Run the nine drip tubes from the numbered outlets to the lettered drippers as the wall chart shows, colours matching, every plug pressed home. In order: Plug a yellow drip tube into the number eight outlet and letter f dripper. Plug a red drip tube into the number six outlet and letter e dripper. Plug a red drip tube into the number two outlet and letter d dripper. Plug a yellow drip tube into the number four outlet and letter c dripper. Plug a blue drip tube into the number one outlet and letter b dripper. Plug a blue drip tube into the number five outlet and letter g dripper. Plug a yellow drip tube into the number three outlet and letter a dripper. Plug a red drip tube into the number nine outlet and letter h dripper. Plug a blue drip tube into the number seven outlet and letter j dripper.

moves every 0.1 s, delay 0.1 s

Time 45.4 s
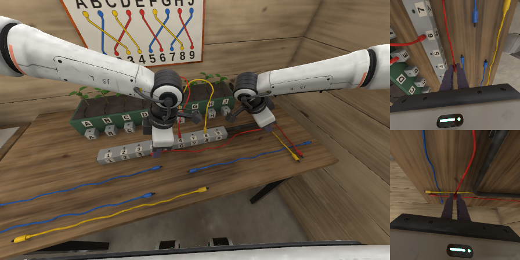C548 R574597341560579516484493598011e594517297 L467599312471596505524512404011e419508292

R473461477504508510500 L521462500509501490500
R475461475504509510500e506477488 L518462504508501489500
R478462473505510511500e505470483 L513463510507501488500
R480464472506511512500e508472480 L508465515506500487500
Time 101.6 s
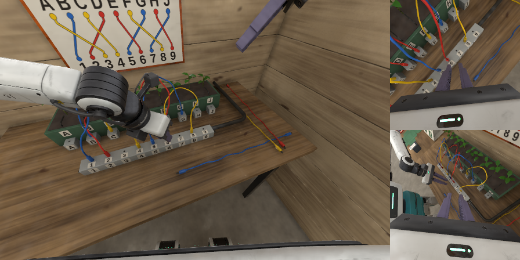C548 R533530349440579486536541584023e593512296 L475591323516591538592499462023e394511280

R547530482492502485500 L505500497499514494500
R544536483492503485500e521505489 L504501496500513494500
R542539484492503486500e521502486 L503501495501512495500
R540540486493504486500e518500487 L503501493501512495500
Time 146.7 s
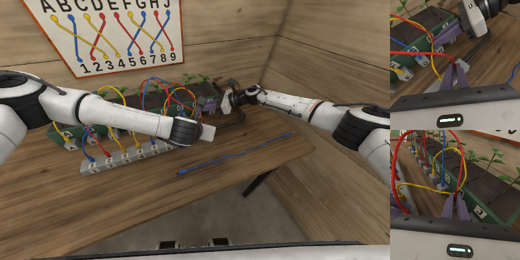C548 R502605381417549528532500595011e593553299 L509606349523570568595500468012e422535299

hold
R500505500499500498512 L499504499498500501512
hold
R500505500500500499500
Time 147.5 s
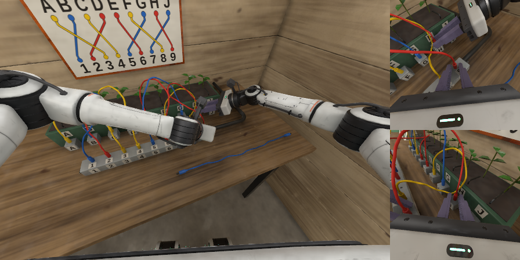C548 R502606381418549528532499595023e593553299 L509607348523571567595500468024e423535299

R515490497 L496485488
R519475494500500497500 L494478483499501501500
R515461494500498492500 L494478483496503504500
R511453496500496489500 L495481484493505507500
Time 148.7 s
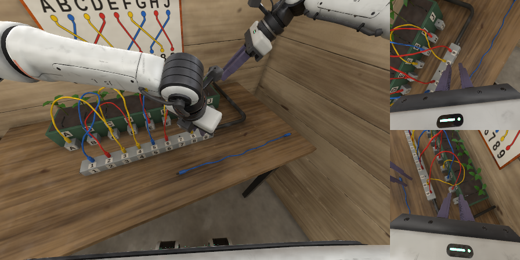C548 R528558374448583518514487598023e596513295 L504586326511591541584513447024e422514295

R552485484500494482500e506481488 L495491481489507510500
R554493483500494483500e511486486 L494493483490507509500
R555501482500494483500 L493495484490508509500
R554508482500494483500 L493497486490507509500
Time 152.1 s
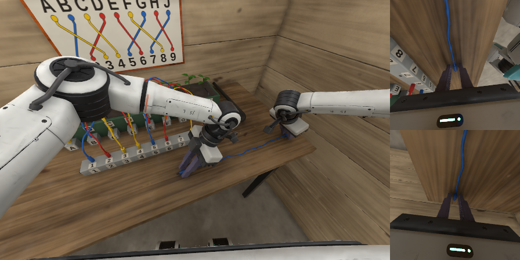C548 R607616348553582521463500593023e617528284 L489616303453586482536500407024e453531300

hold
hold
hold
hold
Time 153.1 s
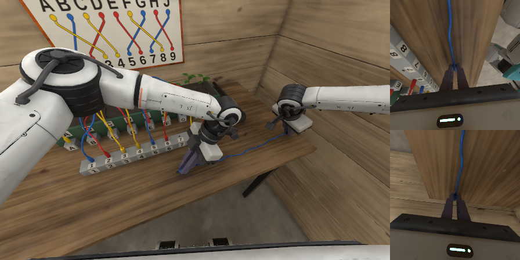C548 R606610347551583522465497594011e618526281 L489611303455588484538503408011e450527300

R476455497503508511500 L504469502510492494500
R471457498504507511500e499483496 L505470502510492494500
R466459500504507511500e495482500 L505470502510492495500
R464461502504507511500 L506470503510492495500
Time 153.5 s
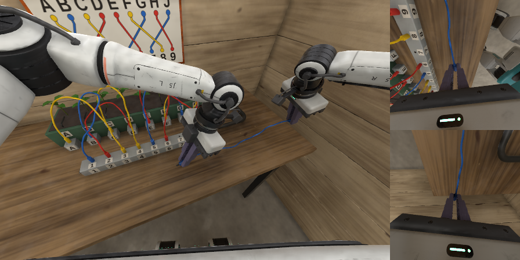C548 R594587346537590522479485597011e620518277 L491596303466594495552514416011e441513297

R462464505503507511500 L506470504510492494500
R460465508503507512500 L506470505510493494500
R459466511504508512500 L507469506511493495500
R459468514505508512500 L507469507511492495500
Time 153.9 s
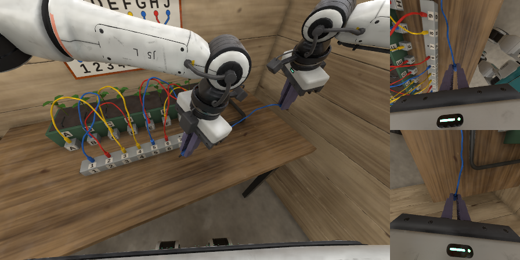C548 R579573348525594523491478597011e615513280 L494584305474596506561521424011e438506295

R457472517505508512500 L506468507511491494500
R456476520504508513500e478488513 L506468509512491493500
R456480524505509514500 L505469511513491493500
R458483526506509515500 L505470512513491493500
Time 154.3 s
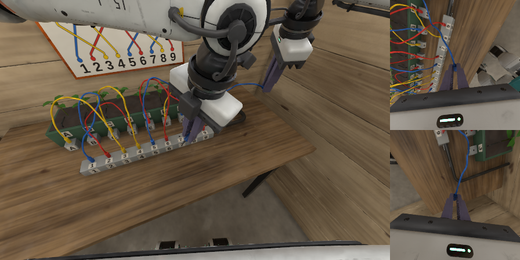C548 R559560355510596527509473596011e606508286 L496569309481596520573528437011e435497290

R461490527505509515500 L504473514513491493500
R464495528505509515500 L502477515514491492500e493484487
R467501527506509515500 L499482516514491492500
R471506525506510515500 L498486516513490493500
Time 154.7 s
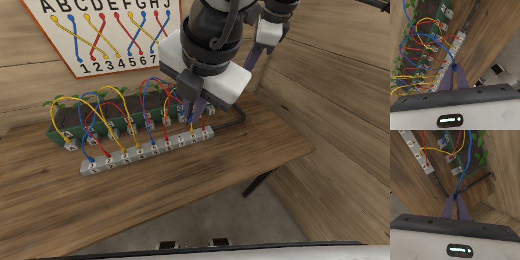C548 R542555367493594533529470591011e597507292 L498557314487592538584530455011e432489284

R475512524506510515500 L496492517513490493500
R478516523506509515500 L495498518513491493500
R481521520505509515500 L492504519514491493500
R485524517505510515500 L491509519514491493500
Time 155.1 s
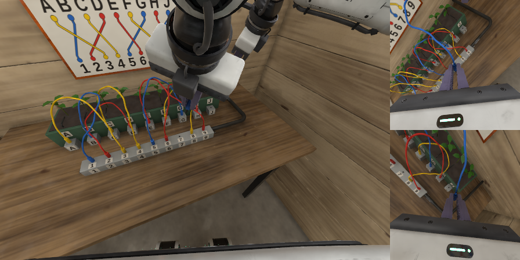C548 R530559378478588543549472583011e595513295 L496553322490584554593527474011e428486281

R488527514505510515500 L490517518513491492500
R490530512505510514500 L489523517512491492500
R492532510505510514500e512519497 L488529517513490493500
R494533508505510515500e512518496 L488535516513490493500
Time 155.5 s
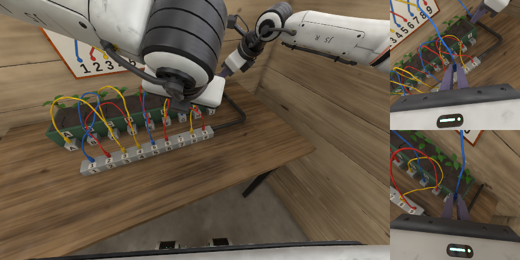C548 R524571384467578553567480572011e599522296 L492560330491572569598519493011e426488282

R495534505505510515500e512523496 L489541514513491493500
R496534504505509514500e511526496 L490545513512491493500
R498533503505509513500 L492548510512492493500
R499531501504508511500 L494548507510493494500e525537520
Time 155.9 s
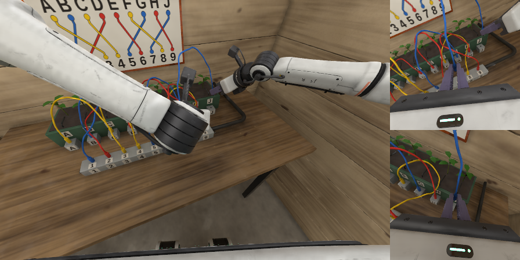C548 R521588387459564565581493558011e605535294 L486581338486557581599507512011e436502293

R499524500502505508500 L496541504507495496500e522531514
R499518500501503505500 L497531502504497498500
R500510500 L498518501
R500504500 L499507500
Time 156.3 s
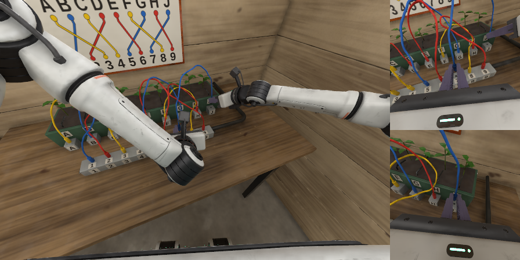C548 R521597387457557570585500552011e606543293 L484596339484550585598501518011e442512297

hold
hold
hold
hold
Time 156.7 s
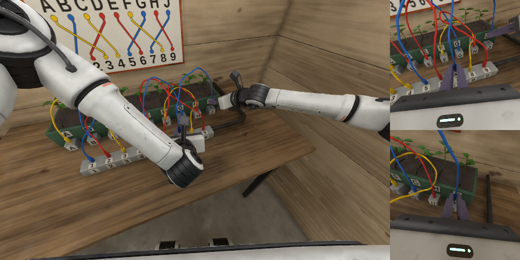C548 R521598387457557570585500552011e606543293 L484598339484550585598501519011e443513297

R502505502 L499505500500500499500
R503510503 L498509499
R502512502 L499511500
R500511500 L500511500
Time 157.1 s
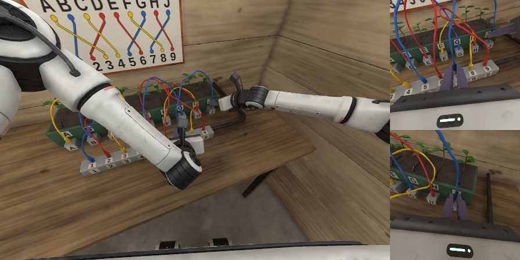C548 R522601388457557570585500552011e605545293 L484601339484550585598500519011e443515298

R500513499 L500513498
R502515498 L500515497
R502519498e499508499 L501518497
R502521497498501499500e499504500 L501519496
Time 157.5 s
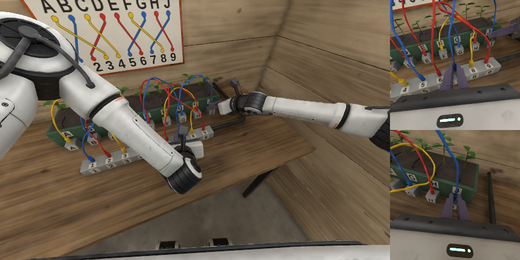C548 R521605389457555571585500552011e605549293 L484606339484547587598499519011e445521300

R502521498e497502502 L501516498
R501516500e497501502 L501515499
R501511500 L501510499
R500506501 L500505500
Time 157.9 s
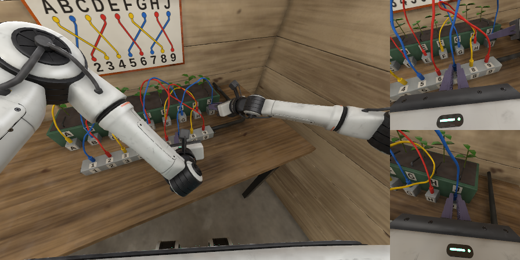C548 R521606389457555572586500552011e605549293 L484606340483546587598500519011e446521300

R500505501 L500504500
hold
hold
hold
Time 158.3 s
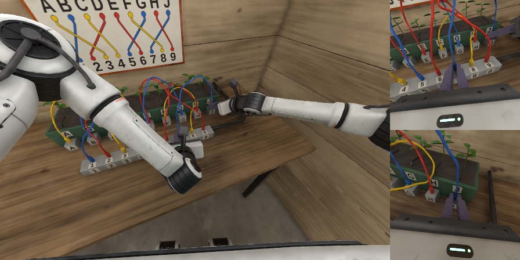C548 R521605388458557571586500552011e605548293 L484605339484549586598500519011e444520300

hold
R501505500499500499512 L501504500498500500512
hold
R500505500499500500500
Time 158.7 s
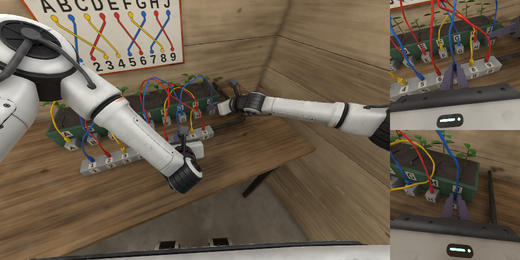C548 R521605388458557571586499552011e605548293 L484605339483549586598500519011e445520299

hold
hold
hold
R502498498 L500498497e502495499
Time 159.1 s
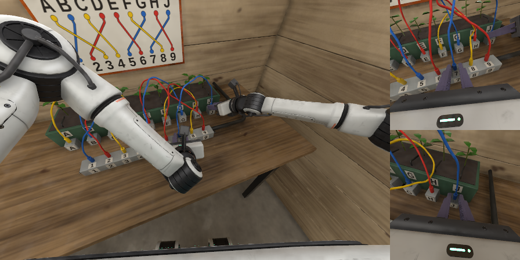C548 R521606388458557570586500552023e605548293 L484606339484550585598500519023e445520299

R507490490 L502490487e504491498
R510477485 L503483479498501500500e501486496
R508463487 L503481476493502502500e492480495
R506455492 L500481478488503503500e482476493
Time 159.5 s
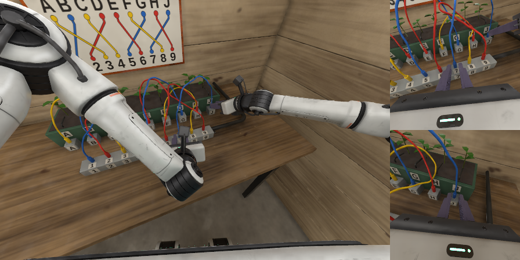C548 R524599383458557570586500551023e609545290 L485601332485552584598501518023e445516298

R505451496 L497481481485504504500e473473491
R505451497 L493481482483506504500e467473487
R506453497 L489481483483506504500
R507456498 L484481485484507504500
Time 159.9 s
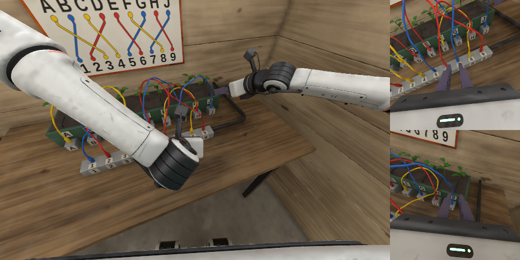C548 R527578381458557570586500551023e613534287 L483593324487570570599510509023e434505294

R509461499 L479482486484507504500
R510466499 L475482486484507504500
R511471499 L470482486484508504500
R513477499e505489492 L464483486485509504500
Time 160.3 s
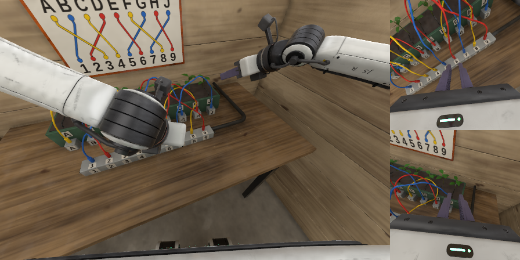C548 R532559380458558570586500552023e616526283 L471583316490586550598516492023e408497282

R513484499 L459484485485510504500
R513490499 L455485484486510505500e454507465
R514497499 L452487484487510506500e459509465
R514503499 L451489483488510506500e463514466
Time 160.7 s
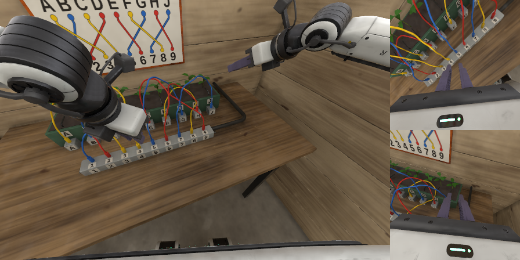C548 R537554380458557570586500552023e618524280 L454577310491593535595518475023e392499270

R512509499 L450491483489509506500e467518467
R510512499 L450494481490509506500e470520466
R510516499 L450495479491510506500e475522466
R509520499 L450497477491510507500e478523467
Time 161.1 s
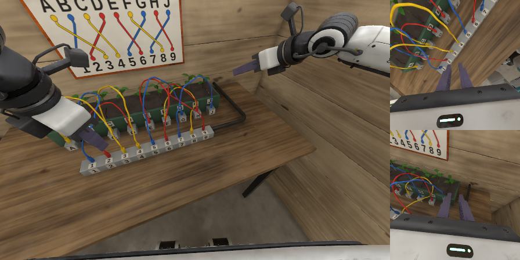C548 R542558379458557570586500552023e621526277 L433573301489597521589519458023e376507254

R507523499 L450500476492510508500e481525468
R506525499 L452502475492511509500
R505527499 L454506473492512510500
R504527500 L460510475493512510500
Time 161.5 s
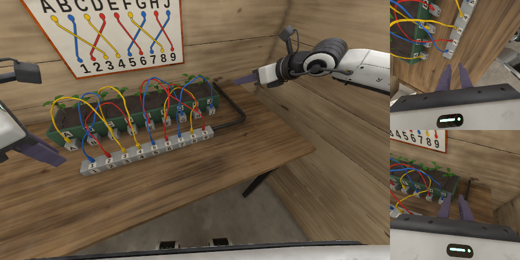C548 R545569379458557570586500552023e623530275 L412573290482598512578522441023e367519238

R502523500 L471513481495510509500
R501516500 L482512489497507508500
R500508500 L491507495498503505500
R500503500 L496502498
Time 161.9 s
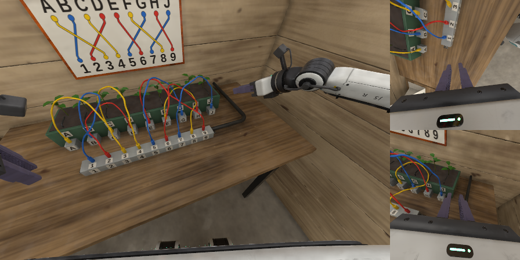C548 R546578379458557570586500552023e624533275 L402578283474596510566525429023e364530229

hold
hold
hold
hold
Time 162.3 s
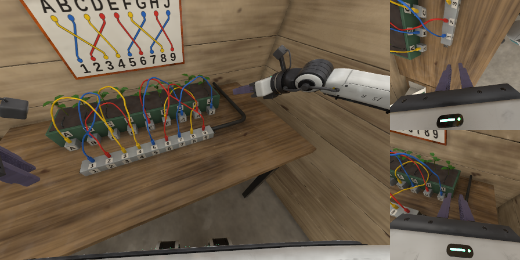C548 R546578379458557570586500552023e624534275 L401578283473596509566525429023e364530229

hold
hold
hold
hold
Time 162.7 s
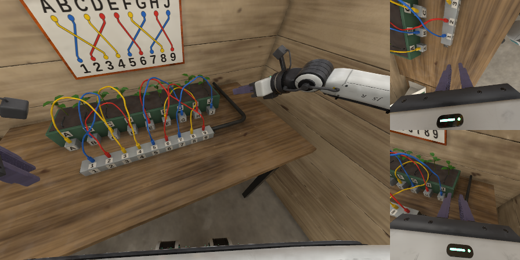C548 R546578379458557570586500552023e624534275 L401578283473596509566525429023e364530229

done
